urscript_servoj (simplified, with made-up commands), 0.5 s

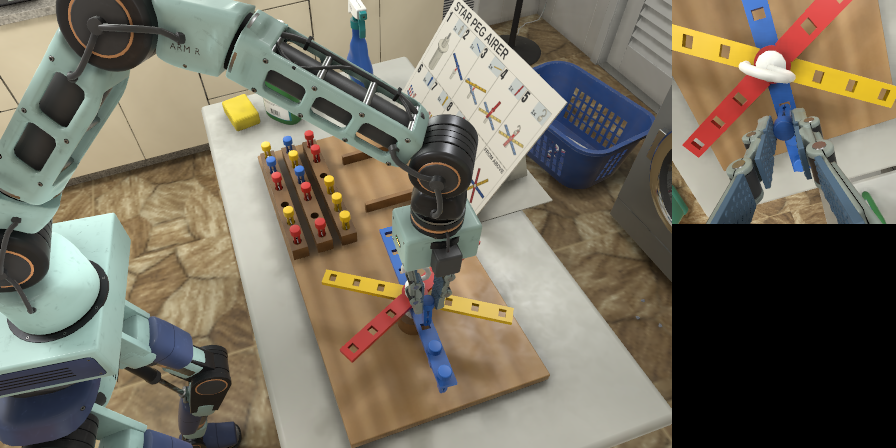R joints -7 39 -29 85 21 61 61, 575 -115 180, 0 1 -100, 100 5 0, 19. Torso joints 397. Base. Camera 419 -509 843, 6 65 -76, 98 -18 -8
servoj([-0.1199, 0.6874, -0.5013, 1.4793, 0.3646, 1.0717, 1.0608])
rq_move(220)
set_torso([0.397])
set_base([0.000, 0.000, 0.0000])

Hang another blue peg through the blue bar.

servoj([-0.1258, 0.7432, -0.5087, 1.5092, 0.4126, 1.0012, 1.0263])
rq_move(255)
